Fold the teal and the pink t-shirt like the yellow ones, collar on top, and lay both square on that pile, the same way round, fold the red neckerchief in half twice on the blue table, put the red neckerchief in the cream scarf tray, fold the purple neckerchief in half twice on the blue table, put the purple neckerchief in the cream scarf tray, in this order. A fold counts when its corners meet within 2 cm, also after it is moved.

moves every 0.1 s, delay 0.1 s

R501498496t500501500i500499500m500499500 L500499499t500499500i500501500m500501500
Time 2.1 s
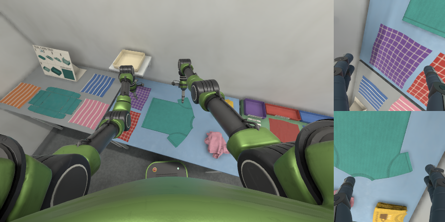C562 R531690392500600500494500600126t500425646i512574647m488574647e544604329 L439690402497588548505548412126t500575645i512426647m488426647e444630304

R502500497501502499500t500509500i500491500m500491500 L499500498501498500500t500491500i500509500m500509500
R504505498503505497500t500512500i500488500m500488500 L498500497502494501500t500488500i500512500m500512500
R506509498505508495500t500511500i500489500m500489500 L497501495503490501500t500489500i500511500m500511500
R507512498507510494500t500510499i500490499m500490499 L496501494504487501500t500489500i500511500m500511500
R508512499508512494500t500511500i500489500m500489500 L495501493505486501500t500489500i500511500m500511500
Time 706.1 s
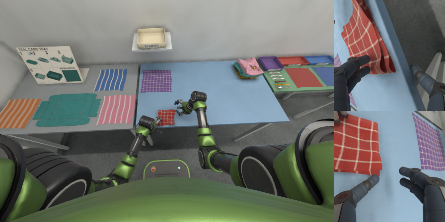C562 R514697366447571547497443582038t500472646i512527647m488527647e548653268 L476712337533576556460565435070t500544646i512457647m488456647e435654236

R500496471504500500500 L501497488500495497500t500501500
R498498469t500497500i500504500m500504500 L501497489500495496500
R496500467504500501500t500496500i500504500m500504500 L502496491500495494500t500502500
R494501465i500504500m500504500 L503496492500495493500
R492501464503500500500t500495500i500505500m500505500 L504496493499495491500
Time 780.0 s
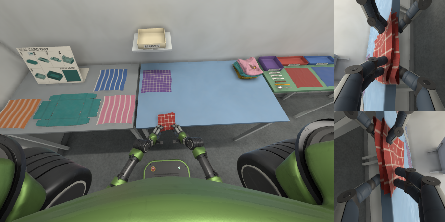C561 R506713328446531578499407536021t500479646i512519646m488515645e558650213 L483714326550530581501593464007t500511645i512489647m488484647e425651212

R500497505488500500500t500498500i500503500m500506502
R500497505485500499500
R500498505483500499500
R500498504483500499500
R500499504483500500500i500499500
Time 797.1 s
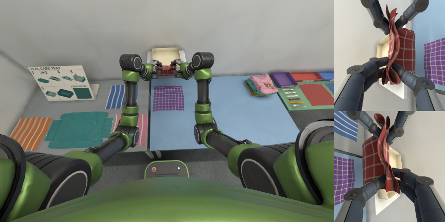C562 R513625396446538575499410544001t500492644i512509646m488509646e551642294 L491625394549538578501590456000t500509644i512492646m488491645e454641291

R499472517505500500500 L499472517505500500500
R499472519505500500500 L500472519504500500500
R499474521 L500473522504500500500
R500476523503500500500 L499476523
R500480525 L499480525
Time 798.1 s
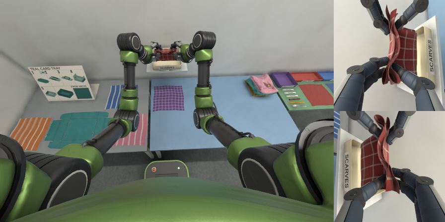C562 R513610413446533577499408538001t500492644i512509646m488509646e550630310 L490609412549533580501592462000t500509644i512492646m488491645e455629306

R499497534495500500500 L498497534495500500500
R499498534495500500500 L499498534494500500500
R499498533495500500500 L499498533495500500500
R499498532495500500500 L499498532495500500500
R499498530496500500500 L499498530496500500500
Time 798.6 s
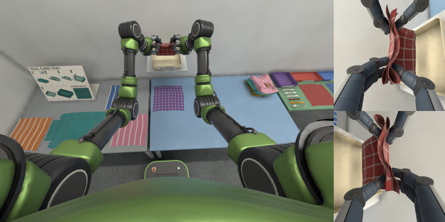C562 R512609427446538575499410544001t500492644i512509646m488509646e550619320 L490609425549538578501590456000t500509644i512492646m488491645e455618316

R499498528496500500500 L499498528497500500500
R499500525 L499499525498500500500
R499501523 L499501523
R499504521 L499503521
R500506519 L499506519
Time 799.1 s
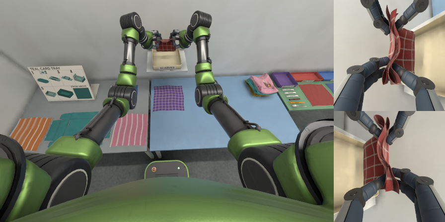C562 R512609438446542573499413549001t500492644i512509646m488509646e549608328 L490609437550541576501588452000t500509644i512492646m488491645e455606323

R500508517501501500500 L499509517
R500510516502501500500 L499510516501499500500
R500511515 L499511515502499500500
R499511513502500499500 L499511513
R500511511 L499511511502500500500
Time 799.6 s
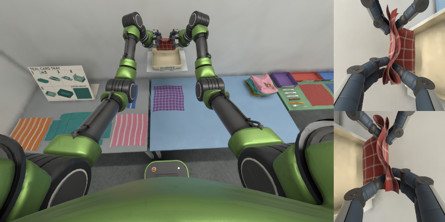C562 R512613446446541574499412548001t500492644i512509646m488509646e549602331 L489613444549541577501588452000t500509644i512492646m488491645e455600327

R499511510502500500500 L499510510
R499511509 L499510509502500500500
R500509508 L499510508
R500508507501500500500 L500509506
R500507505 L500507505
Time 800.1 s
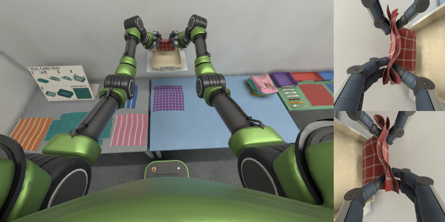C562 R511617451446539574499411546001t500492644i512509646m488509646e549598332 L489617449549539578502589454000t500509644i512492646m488491645e454596328

R500505503 L500505502
R500502500
hold
hold
hold
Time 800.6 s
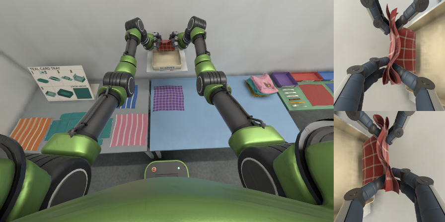C562 R511620452446539575499411546001t500492644i512509646m488509646e549596333 L489620451549539578502589454000t500509644i512492646m488491645e454593329

hold
hold
R500498497 L500498497
L500498496
hold
R500499497
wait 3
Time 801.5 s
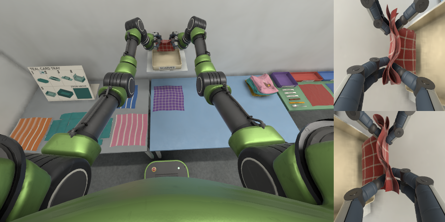C562 R511620452446539575499411546001t500492644i512509646m488509646e549597333 L489619451549539578502589454000t500509644i512492646m488491645e454594329

R500500499 L500501499
R500502500501500500500 L500502500501500500500
R500504501 L500504501
R500505502 L500505502
R500506501501500500500 L500505502501500500500
R501506501502500500500 L500506501502500500500
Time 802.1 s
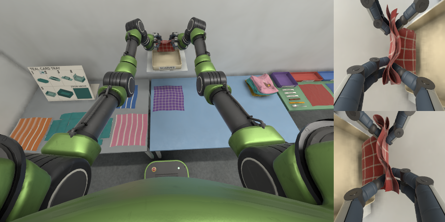C562 R511621453446539575499411545001t500492644i512509646m488509646e549596333 L489621452549538578502589455000t500509644i512492646m488491645e454593329

R501507500 L500507499
R501508499 L500508498
R500508498 L500508498500500500500
R500508497499500500500 L500508497
R500508495498500500500 L500507495498500500500
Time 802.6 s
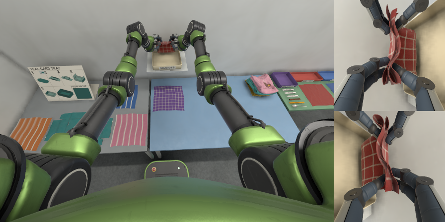C562 R512624454446537575499410544001t500492644i512509646m488509646e549596333 L489624453549537579502590456000t500509644i512492646m488491645e455593329

R500507493497500500500 L500508491496500500500
R500508489495500500500 L500508489495500500500
R500508487494500500500 L500508486494500500500
R500508486493500500500 L500508486494500500500
R500509486493500499500 L500509485493500500500
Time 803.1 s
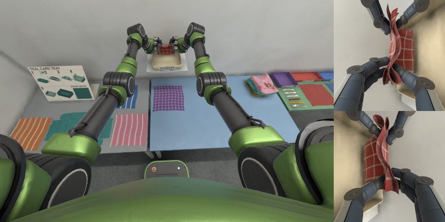C562 R512628452446541574499412548001t500492644i512509646m488509646e549597333 L489628451549541577502588452000t500509644i512492646m488491645e455594329

R500510486493500499500 L500510486493500500500
R500511486493500499500 L500511486493500500500
R500511486493500500500 L500511486493500500500
R500511486494500500500 L500511486493500500500
R501511487494500500500 L500511486494500500500
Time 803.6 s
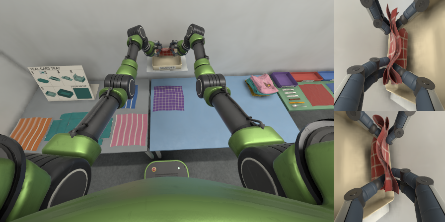C562 R512632448447548569498417556001t500492644i512509646m488509646e549599332 L490632446549548573502583444000t500509644i512492646m488491645e455596328

R501511487494500500500 L500510487494500500500
R501510488494500500500 L500510487494500500500
R500510488494500500500 L500509488495500500500
R500509489495500500500 L500509489495501500500
R500509490495500500500 L500508490496501499500
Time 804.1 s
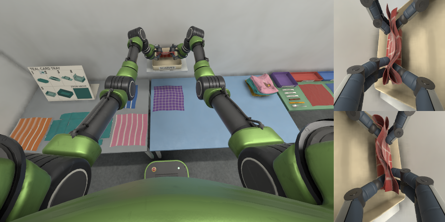C562 R512637443447553565498422562001t500492644i512509646m488509646e549601331 L490637442549554569502578438000t500509644i512493646m488491645e455597328

R500508491496500500500t500505498 L500508490496500499500
R500506491496500500500 L500507491496500500500
R500506491496500500500 L500506491496500500500
R500505492 L500505492496500500500
R500504493497500500500 L500504492
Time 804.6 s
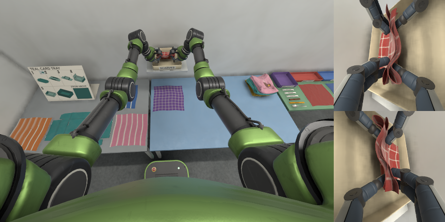C562 R512640440447557562498426567001t500492644i512509646m488509646e550601331 L490640439550557565502574433000t500509644i512493646m488491645e455598327

R500504494 L499504493497500500500
R500502495498500500500
hold
hold
hold
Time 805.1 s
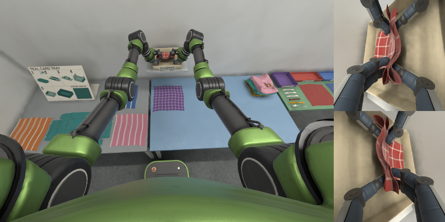C562 R512642439447559560498428569001t500492644i512509646m488509646e550602331 L490642438550559563502572431000t500509644i512493646m488491645e454598327

R500496500 L500497500i500511495
R499494502t500502499i500498499m500498499 L499495502t500491495i500507496m500507497
R499493503t500496500i500503500m500503500 L499494503t500501499i500498499m500499500
R499495502t500493502i500505501m500505501 L499494502t500506501i500494500m500495501
R500495501t500489502i500509501m500509501 L500495501t500511502i500489501m500490501
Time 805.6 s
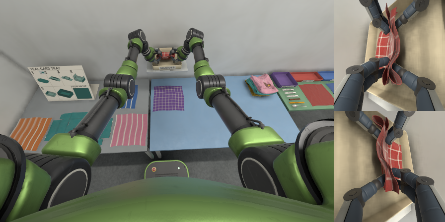C562 R512641440447560560498428570003t500490644i512510646m488510646e549599332 L490641439550560563502572431001t500509643i512492645m488491645e454595329

R500496501t500493501i500505501m500506501 L500496500t500509502i500492501m500493501
R500496500t500493500i500507500m500507500 L500495500t500509501i500491501m500492501
R500496500t500497500i500503500m500503500 Lt500504500i500496500m500496500
R500496500t500494500i500506500m500506500 L500496499t500505500i500494500m500494500
R500496500t500496500 L499496499
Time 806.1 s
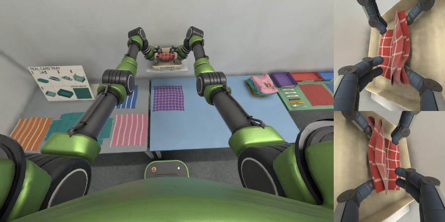C562 R512640441447559560498428570022t500480646i512519647m488519647e549597333 L490640440550560563502572430023t500521645i512481646m488481647e454591330

R501496499500500499500 L498496499500499501500
R502497498500501498500 L497497497500498501500
R503498497500502498500 L497498496500497502500
R504498497500503497500 L496498495499496503500
R505499497499504497500 L496497496499496504500
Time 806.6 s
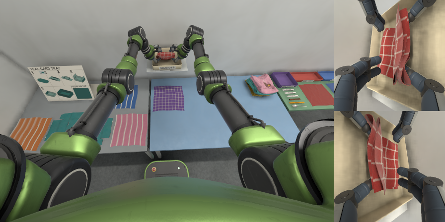C562 R512639442448560561498428570030t500476646i512523647m488523647e549595333 L489639441548560564502572430030t500524646i512477646m488477647e455590330

R505498498499504496500 L495497496499495505500
R506498498499505495500 L495497496499494506500
R506497498499505495500 L494498497499493507500
R506497497499506494500 L494498497499492508500
R506497497499506494500 L494498497499492508500
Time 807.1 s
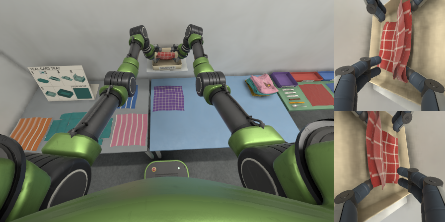C562 R515639442455564563498429571030t500476646i512523647m488523647e548596333 L487639441538565566502571429030t500524646i512477646m488477647e456593329

R506498497499506493500 L495497497499492508500
R507498498500507493500 L494497497499492508500
R507498498499507493500 L494497497498492509500
R507499498499507493500 L494497497498492509500
R506498498499506493500 L495497497499492509500
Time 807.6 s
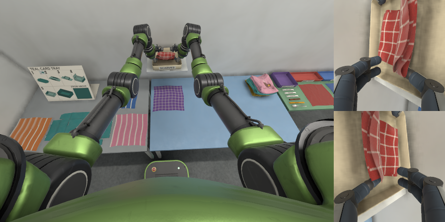C562 R518639442467568565498430572030t500476646i512523647m488523647e547598332 L484639441523569568502570428030t500524646i512477646m488477647e459593329

R505498498499506493500 L495498497499492508500
R504498498500506494500 L495498497499492508500
R504498498500505495500 L495498497499493507500
R504498498500505495500 L496498497499494506500
R504499497499504496500 L497498497499495505500
